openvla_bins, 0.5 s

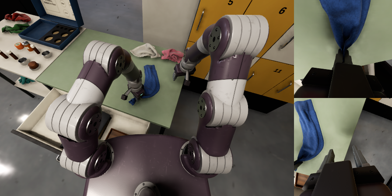R 193 -122 771, 0 25 97, 99 -13 3, 60. L -61 3 818, 0 49 87, 64 67 -38, 9. Base. Head 0 60. Camera 868, 0 -50 -87

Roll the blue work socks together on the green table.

128 128 128 128 128 128 163 134 105 104 128 128 128 13 128 128 128 128 128
